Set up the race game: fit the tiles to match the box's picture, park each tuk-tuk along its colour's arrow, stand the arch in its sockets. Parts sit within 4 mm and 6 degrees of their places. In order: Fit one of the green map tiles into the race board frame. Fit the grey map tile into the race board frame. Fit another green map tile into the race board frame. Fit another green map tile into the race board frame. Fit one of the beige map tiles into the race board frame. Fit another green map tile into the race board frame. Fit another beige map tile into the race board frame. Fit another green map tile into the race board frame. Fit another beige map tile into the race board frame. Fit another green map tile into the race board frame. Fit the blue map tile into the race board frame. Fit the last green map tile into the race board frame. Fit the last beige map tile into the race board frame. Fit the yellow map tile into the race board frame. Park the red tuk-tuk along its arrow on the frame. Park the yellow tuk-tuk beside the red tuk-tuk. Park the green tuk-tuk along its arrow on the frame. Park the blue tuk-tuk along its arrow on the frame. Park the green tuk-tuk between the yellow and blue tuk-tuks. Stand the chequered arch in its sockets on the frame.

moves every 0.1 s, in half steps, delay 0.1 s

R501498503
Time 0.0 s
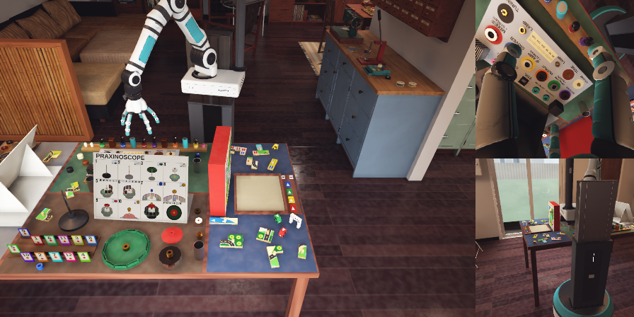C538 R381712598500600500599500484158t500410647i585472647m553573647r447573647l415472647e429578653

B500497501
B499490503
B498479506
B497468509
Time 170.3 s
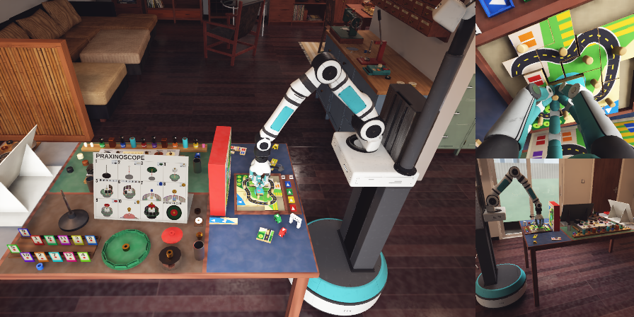C538 R533763546500600500405500468006t500489647i511497646m507509647r494509647l490496646e589615549

R500508500
R502512501499500502500
R502510501
R502506501
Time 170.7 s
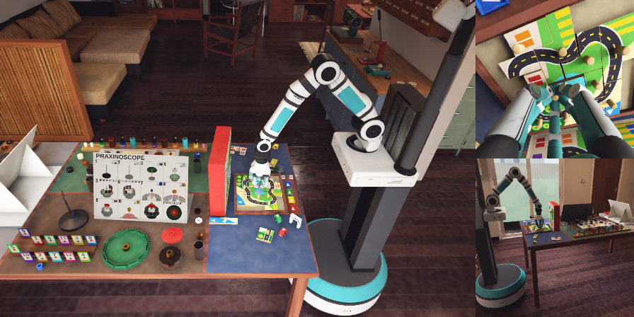C538 R532765545499600499405498469006t500489647i511497646m507509647r494509647l490496646e588616549

R502504501
R502502501
R502502501
hold
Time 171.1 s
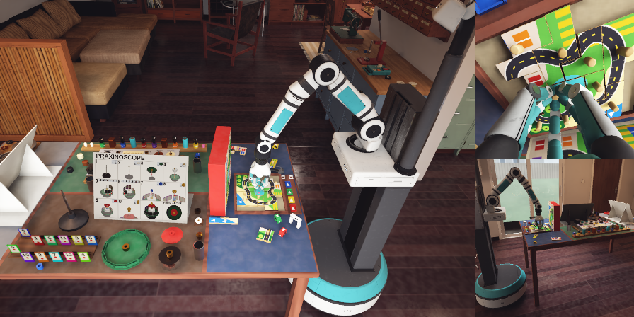C538 R532766545498600499405498469006t500489647i511497646m507509647r494509647l490496646e588617549

R501500503
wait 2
Rt500510494i486505491m492487491r509488491l512504492
Rt500503498i495502497m497495497r503496497l504501497
Rt500499500i501500500m500501500r500501500l499500500
hold
Rt500499500m500501500r500501500
Ri500500499m500501500r499500500l499500500
Rt500497499i502499499m502502499r498502499l497499499
Ri503499499m502503499
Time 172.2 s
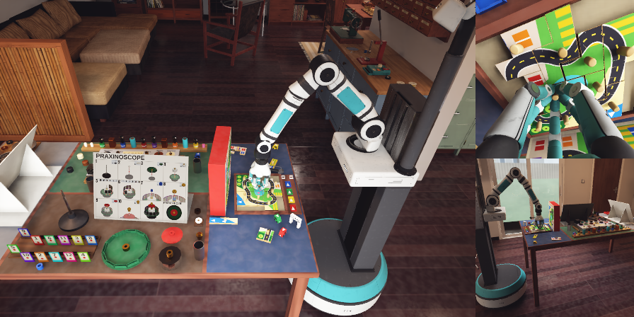C538 R532767545498600499405498469011t500487647i513496647m508511647r493511647l488496646e587617549

Rt500497500r498503500l499499500
Rt500499500i501500500m501501500r499501500
R502496501t500500501i500500501
R502482501
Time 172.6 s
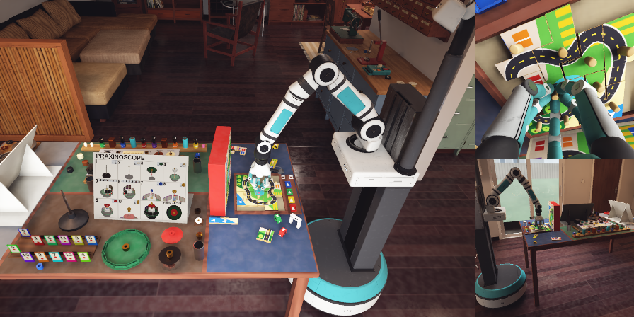C538 R532767545498600499405498469016t500484646i516495646m510513646r491513646l486495646e587617549

R504468500
R512456485502498501500l499500500
R526456465502494501500t500498500i501499500m501501501r499502501l498500501
R543462433504490501500t500496500i503499500m502503501r498503501l496499501
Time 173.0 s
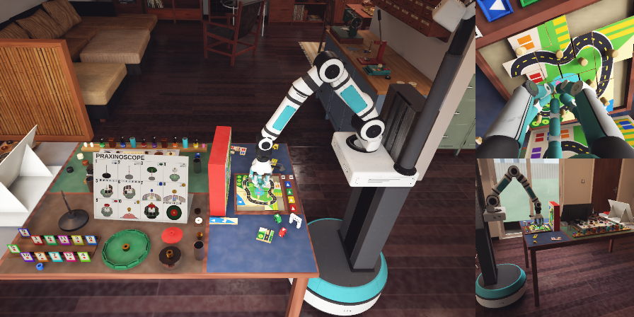C538 R534760543498600500405498468016t500484647i515495647m510513646r491513646l486495646e591614549

R556474410506484502500m502502500r498503500
R558484394507476505500
R555490390507472505500
R545494387509470504500
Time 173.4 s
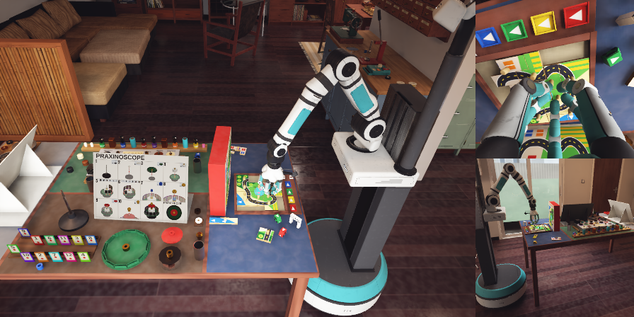C538 R545755523495600504411498455023t500481647i518494647m512515647r489515646l482494647e600608539

R534496384510468502500
R510500384510468502500
R483500388510468502500
R445498408510468502500
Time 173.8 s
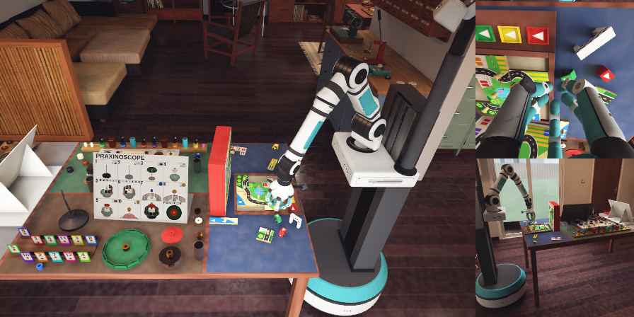C538 R549755498492599511424501436023t500481647i518494647m512515647r489516646l482494647e604609526

R412498432510468502500
R391498460512468502500
R382498483513468501500
R380498499513468501500
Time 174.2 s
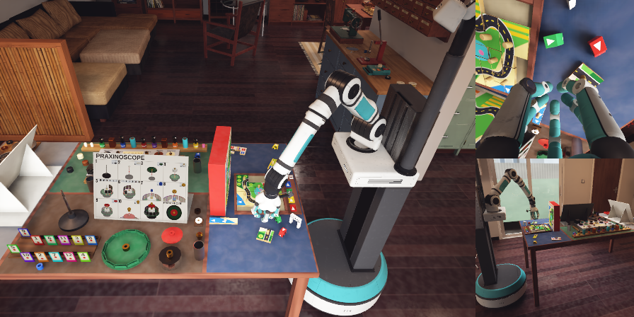C538 R529755486488598518441507420023t500481647i518494647m512515647r489516646l482494647e597619516

R381498510513468501500
R385500516510472502500
R392502519510476502500
R418508518508484501500
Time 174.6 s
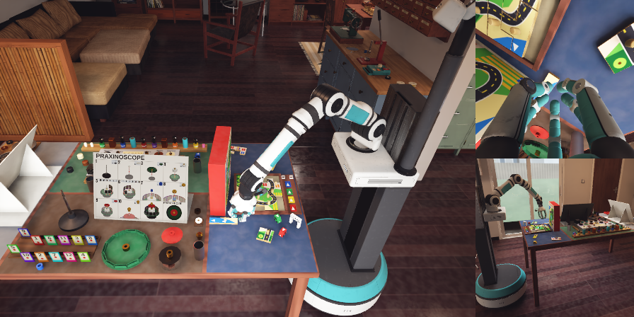C538 R504755488484596523460515410023t500481647i518494647m512515647r489516646l482494647e586632515

R447512514506490502500
R476512508501494503500
R492510503
hold
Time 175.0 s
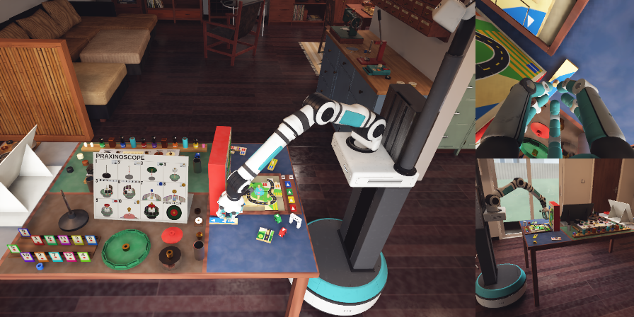C538 R493758490483595525466518408023t500481647i518494647m512515647r489516646l482494647e580641515

R502500501
hold
hold
R500508504
R497522507
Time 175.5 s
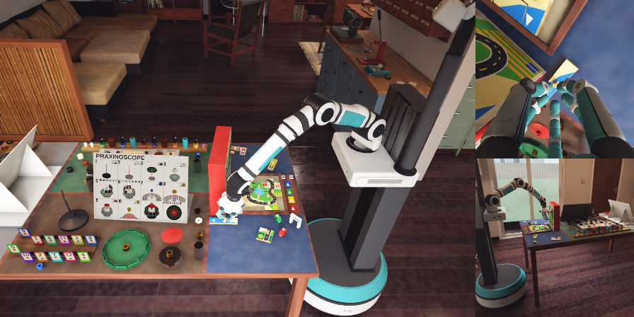C538 R493759490482595525466518408023t500481647i518494647m512515647r489516646l482494647e579642515

R494532510
R494534510t500502500i498500500m499499500r501499500l503501500
R496526509t500506500i495501500m497496500r503496500l506502500
R499516508
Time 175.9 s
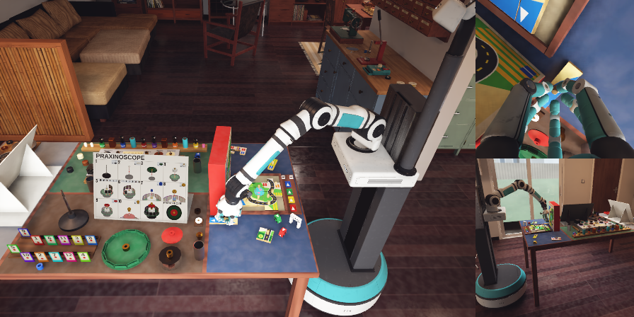C538 R492766492482595525466518408022t500482647i517494647m511515647r489515647l483494647e577646515

R500506504t500506500i495502500m496496500r503496500l506502499
R501502503t500506500i495502500m496496500r503496500l506502499
Rt500506500i495502500m497496500r503496500l506502500
Rt500501499i499501499m500500499r503495500l501500499
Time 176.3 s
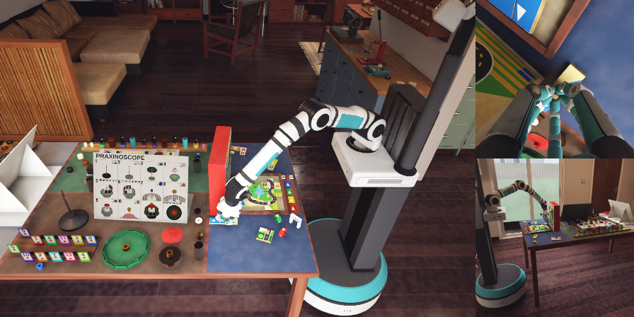C538 R491767492482595525466518408010t500488648i513496648m508511648r492511647l488496648e576648515

Rt500505497i494502497m496495497r503496497l506502496
Rt500510493i487504492m492489492r507491492l513504491
R501496503t500515492i481506488m488484489r510486488l519507488
R504484501t500515491i481506487m488483487r511485487l519507487
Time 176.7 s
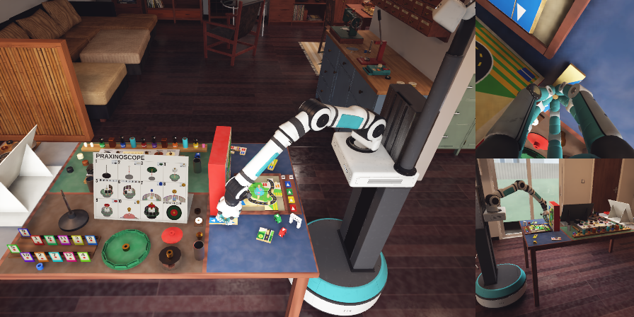C538 R491767492482595525466518408008t500489647i511497647m507511647r493510647l489496647e576648515

R506466500t500514492r511485488
R521448495m489483488l518506488
R544440491
R574448492497498497500
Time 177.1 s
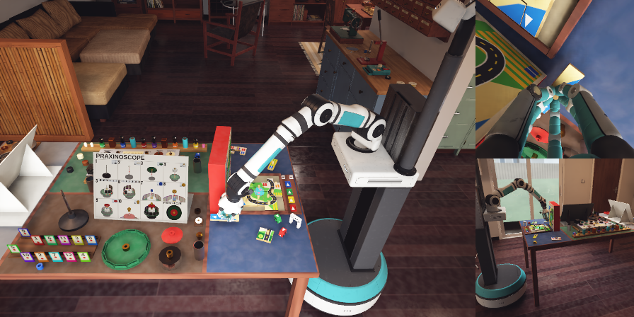C538 R494760492482595525466518408007t500490647i511497647m507510647r493510646l490497646e579643515

R598462501495498496500
R605478527493498495500
R596490558492500493500
R570504585492500493500
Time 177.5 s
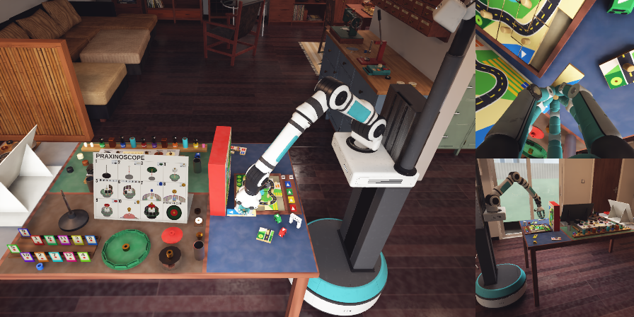C538 R514753494484596521468515406007t500490647i511497647m507510647r493510646l490497646e589626518

R545514594493500495500
R526524572495500496500
R512530541497500497500
R504526517
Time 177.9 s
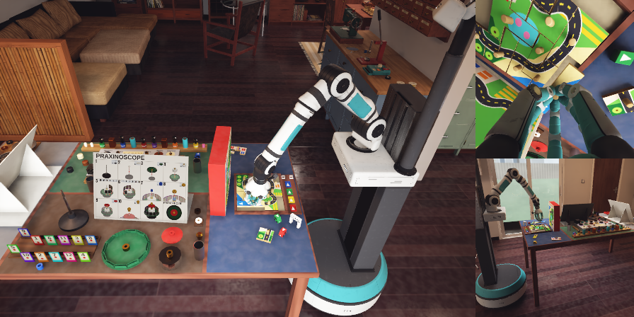C538 R523757509487598516468511406007t500490647i511497647m507510647r493510646l490497646e592618526

R502514505
R502504501
hold
Ri482506488m488483487r511485488l519504488
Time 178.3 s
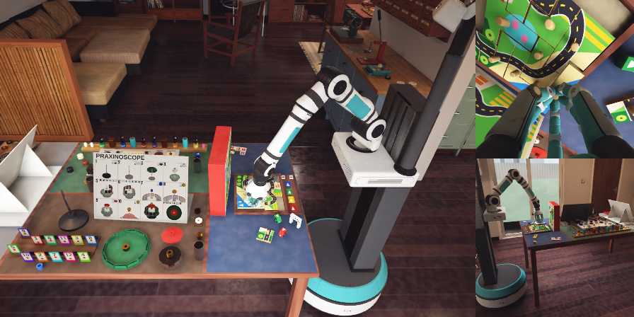C538 R523761511487598516468511406007t500490647i511497647m507510647r493510646l490497646e590620527

hold
hold
R503500503499502502500
R503502503499502504500
R503512503499502504500
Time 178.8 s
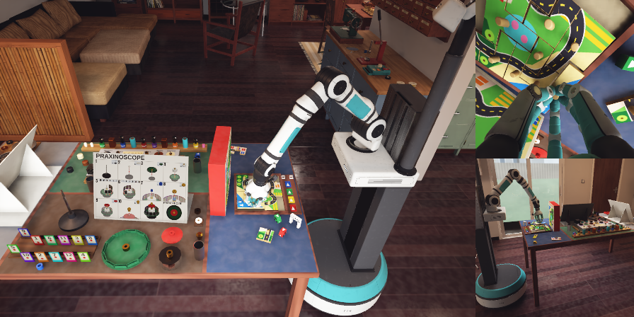C538 R523761511487598516468511406007t500490647i511497647m507510647r493510646l490497647e590620527

R501520503
R501518503
R501508503
R501504503
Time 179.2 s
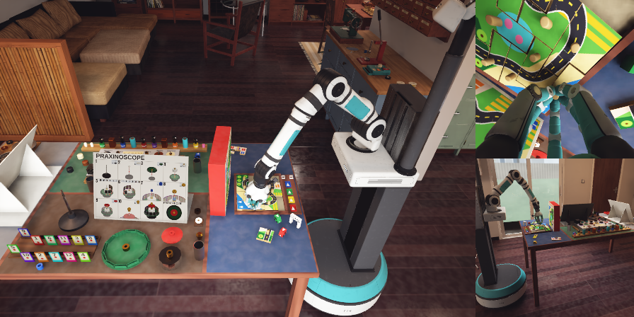C538 R523765511486598516467510406007t500490647i511497647m507510647r493510646l490497647e589622526

hold
R501502503
hold
hold
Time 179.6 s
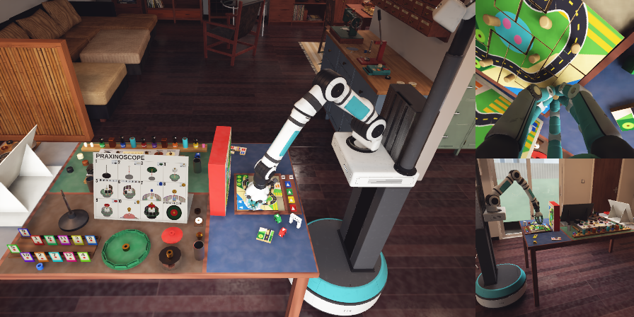C538 R523766511486598516467510406007t500490647i511497647m507510647r493510646l490497647e588622526

R502498501
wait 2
Rt500507497i491503495m494491494r506492495l510502495
Rt500501500i499500500m500499500r500499500l501500500
Rt500499500i501500500m500501500r500501500l499500500
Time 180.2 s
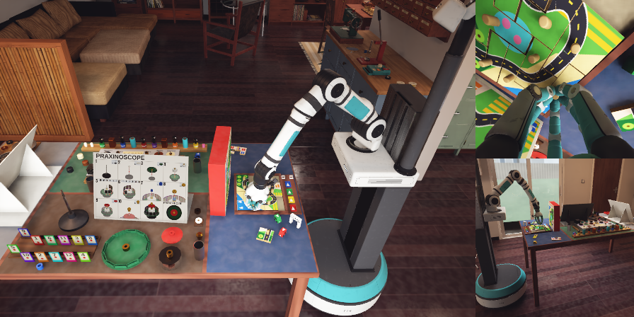C538 R523766511486598516467510406008t500490647i511497647m507511647r493510646l490497647e588623526

Rr500500499
Rt500500499i500500499m500500499r500500499l500500499
Rt500499499i501500499m501501499r499501499l499500499
Rt500496499i503499499m502503499r498503499l497499499
Ri504499499m503503499l496499499
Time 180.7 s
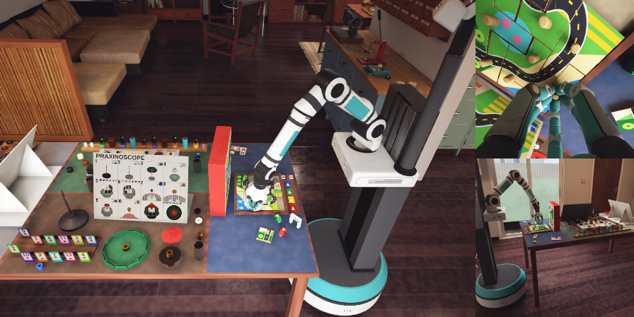C538 R523766511486598516467510406013t500487647i513496647m509513647r492512646l487496647e588623526

Ri502499500m501502500r499502500l497499500
Rm500499501r500500501
R501490503l500499501
R501476503
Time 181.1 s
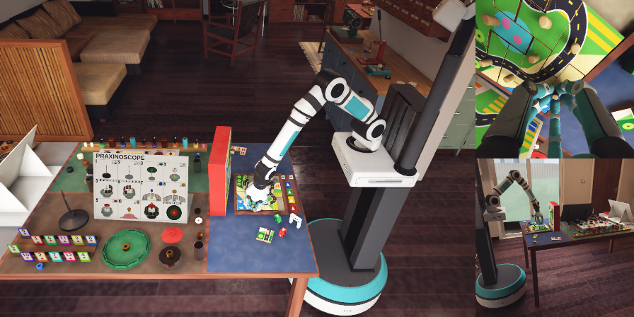C538 R523766511486598516467510406018t500484646i516495646m510514647r490514646l484495646e588623526

R505462493497508501500t500496500i503499500m501502499r498502500l497499500
R512454479495522502500
R519456460490546503500
R525470445484572502500
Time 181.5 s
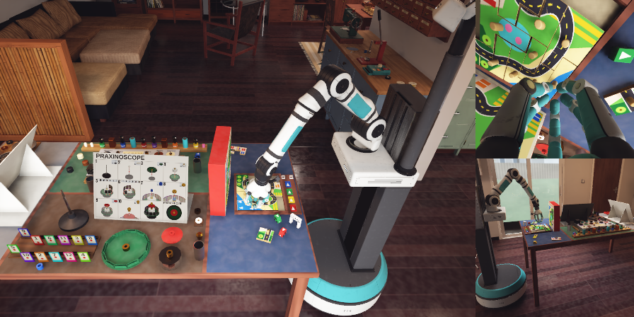C538 R524758508486598515457507410022t500481646i518494646m511515646r489515646l482494646e592619526

R527484435481590504500
R529492434482598502500
R529496434482600502500
R529498434483600500500
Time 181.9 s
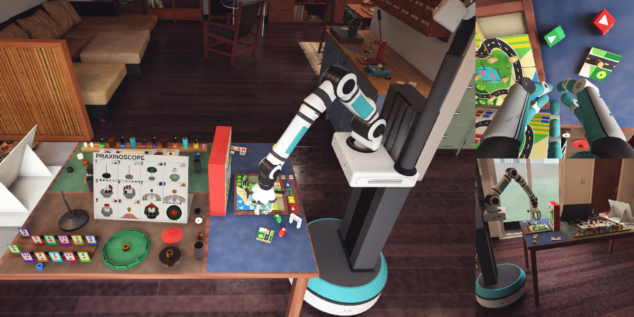C538 R530755494492599510410497456023t500480646i519494646m511516646r489516647l481494647e595617523

R529500434484600498500
R529502434486602497500
R526510444489590496500
R518518460491568496500
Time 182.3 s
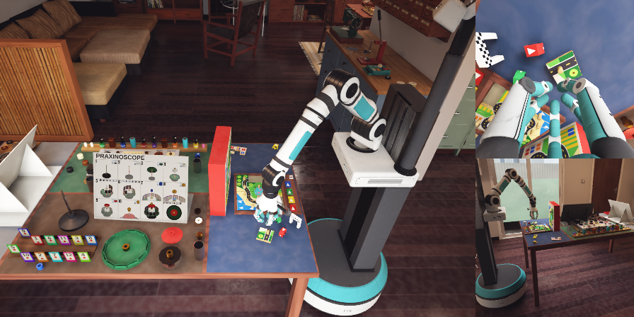C538 R536756479498600503404497528023t500480646i519494646m511516646r488516647l481494647e596619518

R510520478495544496500
R505514491496520499500
R503508499
hold
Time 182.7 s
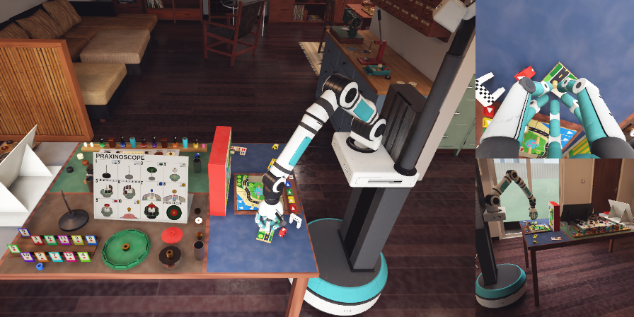C538 R538760474500600500415500552023t500480646i519494646m511516646r488516647l481494647e595622515

R501500503500500500500
R501498503
hold
R501502503
R501514503
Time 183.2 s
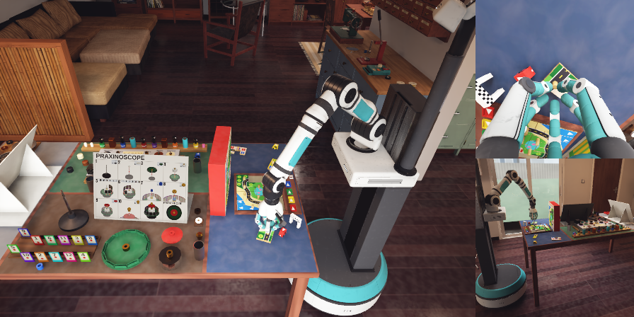C538 R538760474500600500415500552023t500480646i519494646m511516646r488516647l481494647e595622514

R501526503
R501532503
R501530503t500503500i497501500m499498500r502497500l503501500
R501520503t500505500i496501500m498497500r503496500l505501500
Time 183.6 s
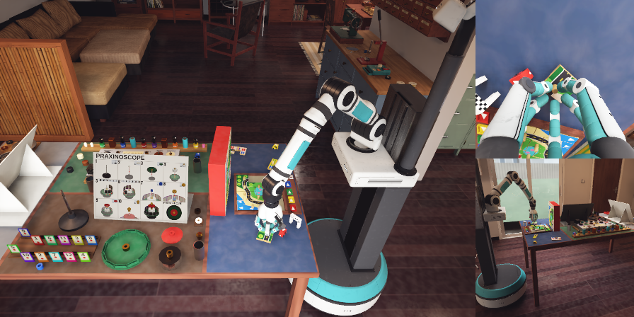C538 R537765475500600500415500552023t500480646i519494646m511516646r488516647l481494647e593625513

R502512501i496501500r503496500
R502504501t500505500i495501500m498496500r503496500l505501500
Rt500505500i495502500m498496500r503496500l505502500
Rt500505500i495502500m498496500r503496500l505502500
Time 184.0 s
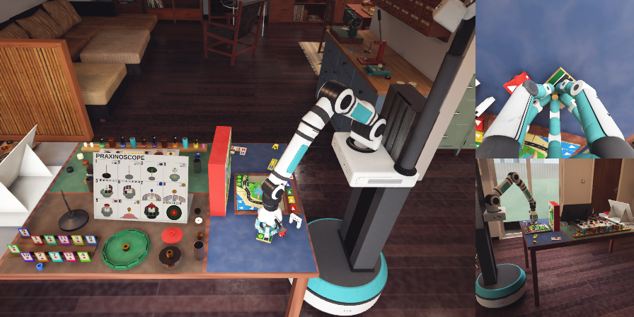C538 R537769474500600500415500552014t500485646i515495647m509513646r491512647l486495647e591628512

Rt500499500i497501500m497496500r504495500l506502500
Rt500501499m499500500r501498499l503501499
Rt500507497i491503495m495494496r505493495l508503495
R501492503t500512494i484505490m492489491r509488490l514505490
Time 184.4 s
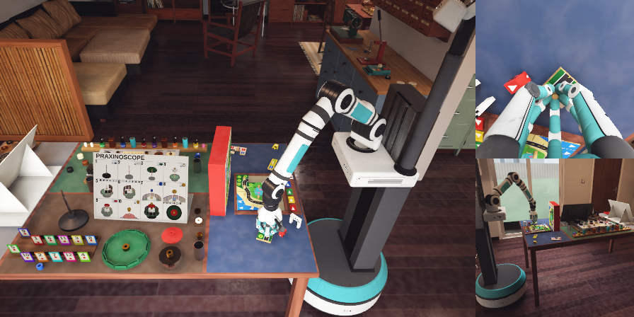C538 R537768475500600500415500552010t500487647i513496648m508510647r493509648l489496648e591627512

R501474503t500514492i480507487m489485488r512484487l519506487
R501454513500502500500i481506487
R500440534500504500500l517505488
R495440562500514500500
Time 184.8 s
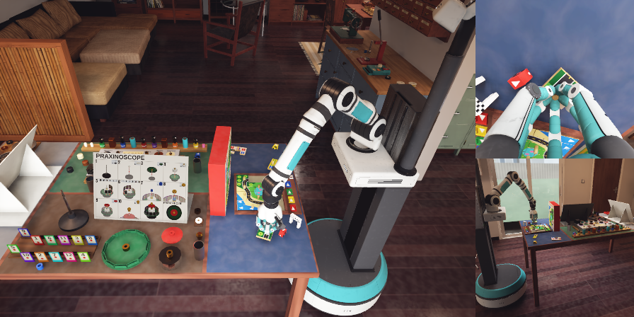C538 R537764475500600500415500553007t500489646i511496647m507510646r494509647l490497647e593624514

R492452593500528500500
R490472616500542500500
R490486627500552500500
R491494629500558500500
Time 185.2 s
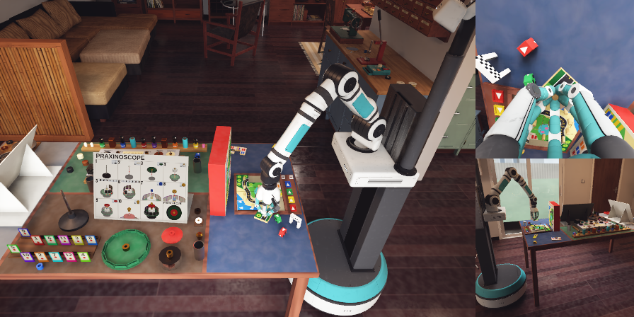C538 R536754493500600500426500568007t500489646i511496647m507510646r494509647l490497646e596615525

R490496631500560500500
R489498631500558500500
R489498631502558501500
R489498631502558501500
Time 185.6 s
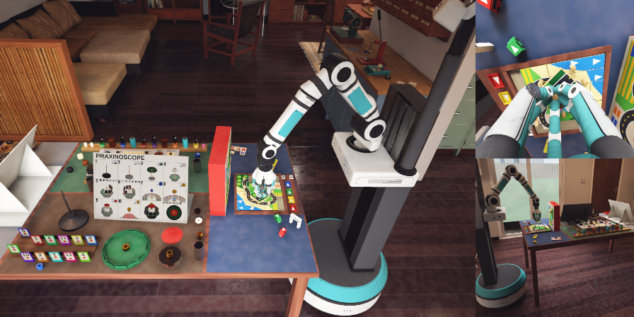C538 R534753521500600499461501592007t500489646i511496647m507510646r494509647l490497646e596612538

R489498631502558501500
R490504627501554498500
R493514619500548500500
R495526592502534501500
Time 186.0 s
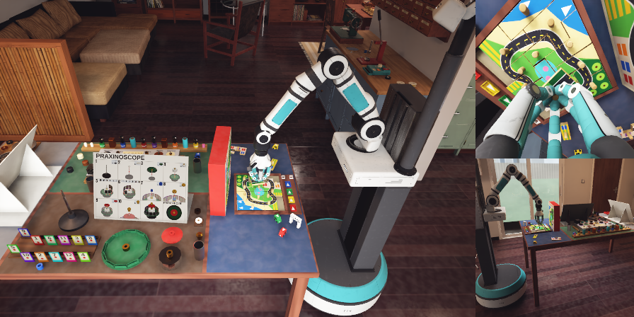C538 R531754548500600499503501600007t500489646i511496647m507510646r494509647l490497646e595611551

R497538552502518501500
R498538521502508501500
R500526506
R502512501
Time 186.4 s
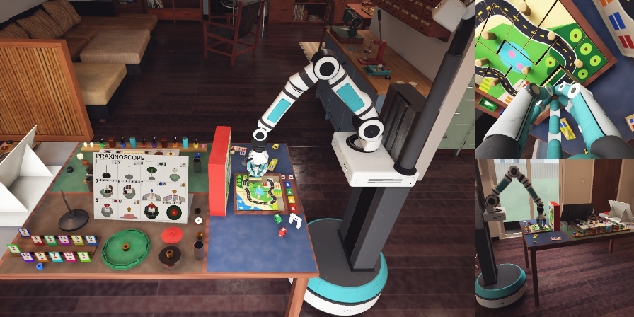C538 R530761561500600499520501598007t500489646i511496647m507510646r494509647l490497646e590615557

hold
hold
hold
R502500501500498500500
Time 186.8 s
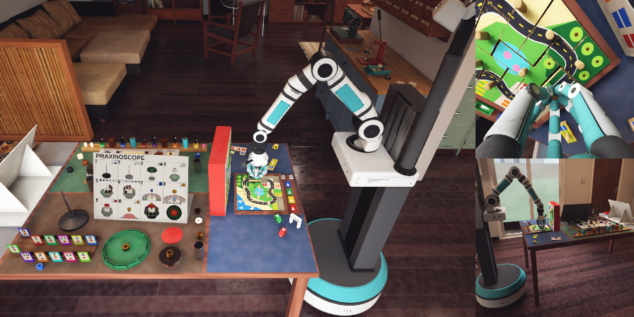C538 R530763561500600500520500598007t500489646i511496647m507510646r494509647l490497646e589616557

R502504501500496500500
R502510501
R502512501
R502510501
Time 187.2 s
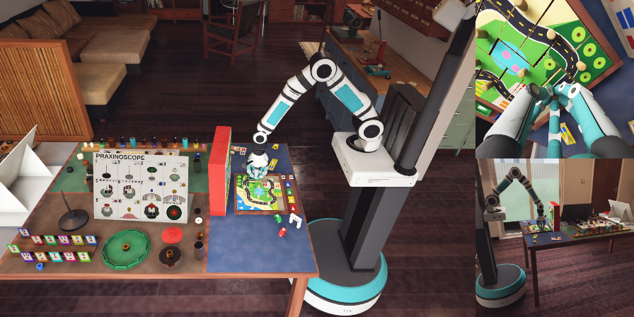C538 R531765561500600500519500598007t500489646i511496647m507510646r494509647l490497646e588617557

R500506500
R500504500
R502504501
R502502501m491485489l517505489
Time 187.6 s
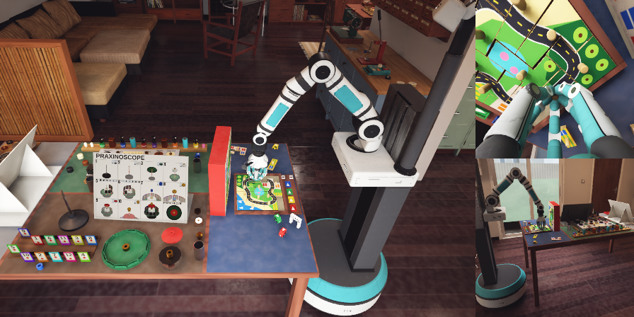C538 R530766561500600500519500598006t500489646i511496647m507509646r494508647l490497646e587618557

R502502501
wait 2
Rt500509495i486505491m493489492r509488491l513504492
Rt500503498i495502497m497496497r503496497l504501497
Rt500499500i501500500m500501500r500501500l499500500
hold
Rt500499500m501500500r500501500
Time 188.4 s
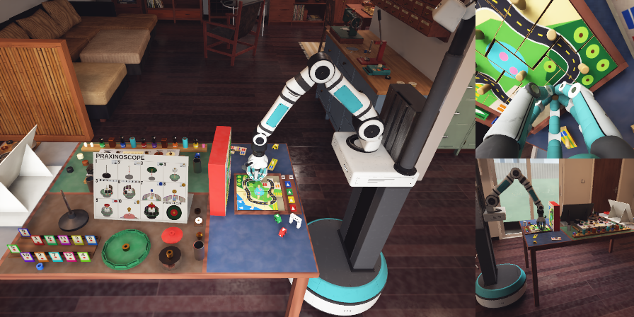C538 R530767561500600500519500598009t500488647i513496647m508511646r493510647l489496647e586619557

Ri501500500m501500500r500501500l500500499
Rt500497500i503499500m502502500r498502500l497499500
Rm502502499r498502499l497499499
Ri503499500r498503500l498499500
Rt500499500i503499500m499500500r499502500
R501496503m499499500r500501500
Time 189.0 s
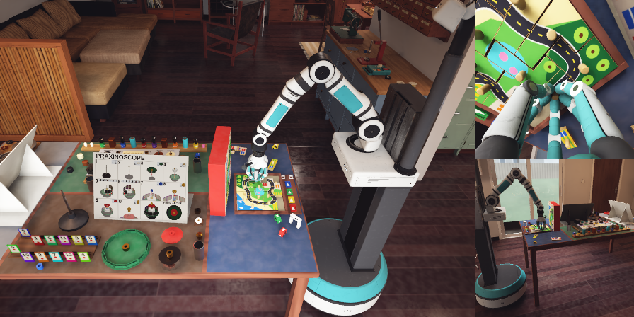C538 R530767561500600500519500598015t500485646i515495646m510512646r491512646l486495646e586619557

R501482503i501499500
R502464505t500498500i501499500m501501500r498502500l498499500
R506450524500496500500t500496500i502499500m502503500r497503500l496499500
R511446549500490500500
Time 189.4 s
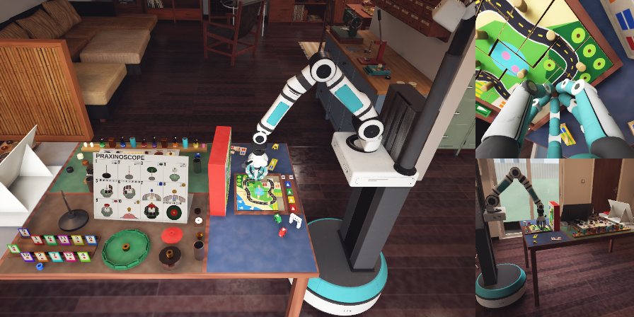C538 R530763561500600500519500598016t500484646i517494646m509512646r491513646l485495646e588616557

R512460586500482500500m501503501
R510478613500474500500m501502501
R500492629500468500500
R489498629501466498500
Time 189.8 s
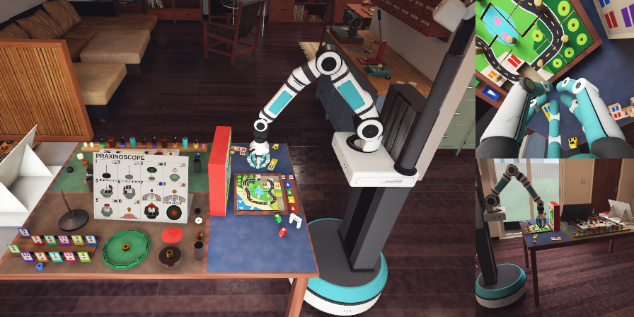C538 R532755577499600500506501600023t500481647i518494647m511515646r489515646l482494647e594612565

R475500626501466498500
R462498621502466501500
R449498616502466501500
R438500611502466501500
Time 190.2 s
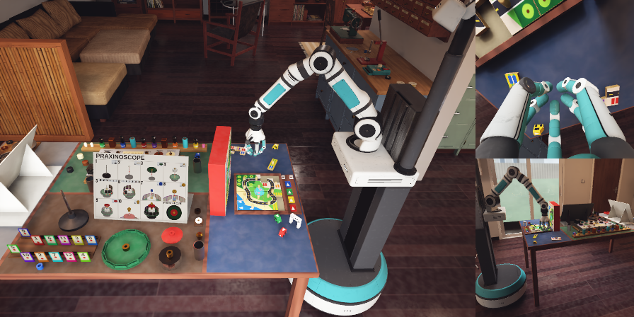C538 R528755604500600499481501598023t500481647i519494647m511516647r488516646l482494647e592618577

R429502601502466501500
R427504590502468501500
R442512563502474501500
R460520538502482501500
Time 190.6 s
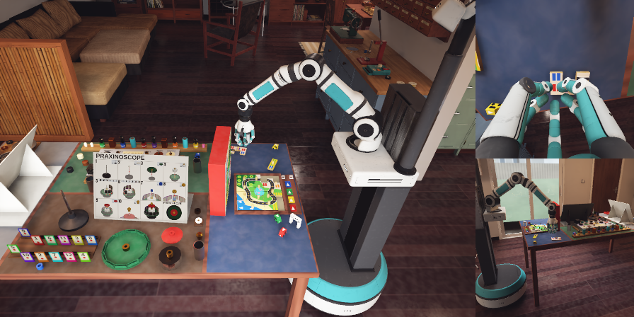C538 R513756626500600499458501591023t500481647i519494647m511516647r488516646l482494647e585631588

R479518516502490501500
R494512504
R501506498
R503502499499500502500
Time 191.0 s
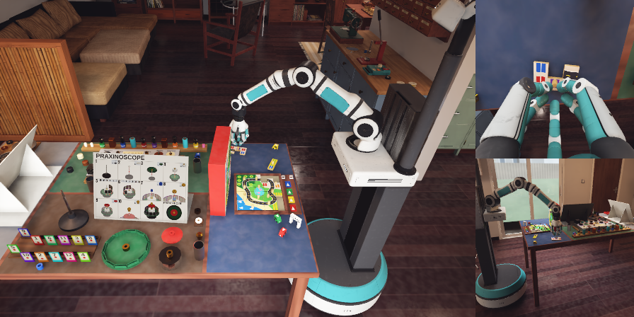C538 R508760632501600500450500586023t500481647i519494647m511516647r488516646l482494647e581639591

R503498499
hold
hold
hold
